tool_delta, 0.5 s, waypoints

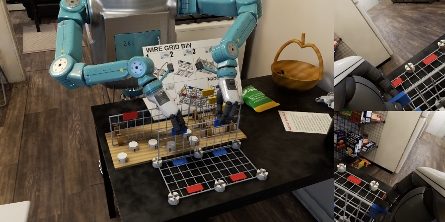R 42 541 744, 35 93 10, 35 -3 -94, 6, tips 15 35 124, 22 57 126, 3 56 124. L 182 543 793, -16 98 -8, -32 3 95, 6, tips 14 -35 124, 21 -56 125, 9 -56 125. Camera 681, 0 54 84, 100 0 0

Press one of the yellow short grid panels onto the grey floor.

R485466428481507502523t500489500i499513499m501513500 L501549458498474500524t501511500i500488500m498487500
